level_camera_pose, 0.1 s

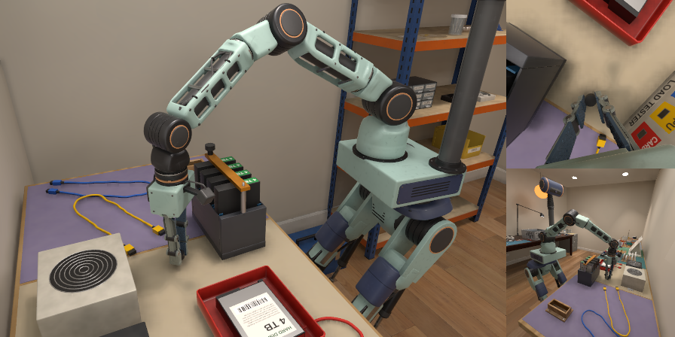R -157 537 671, -1 100 1, -23 1 -97, 23. Base. Camera 569, 1 44 90, 100 -1 0
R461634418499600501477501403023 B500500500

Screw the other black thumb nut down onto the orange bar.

R461630418499600501481501402000
